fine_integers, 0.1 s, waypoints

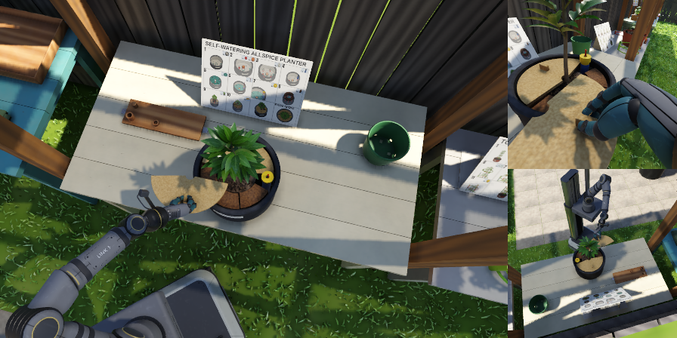R 390 -320 263, 51 -31 -80, -57 -82 -4, 8, tips 13 29 104, 17 49 106, 4 50 105. Base. Camera 79 -406 1395, 25 -13 -96, -48 -88 0
39035,-32001,26290,27088,-8750,9226,781,1295,2926,10438,1748,4928,10570,402,5005,10519,0,0,0

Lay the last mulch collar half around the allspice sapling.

36880,-33115,26332,27063,-8825,9215,0,1399,3877,10225,1711,4236,10346,407,4688,10403,0,0,0
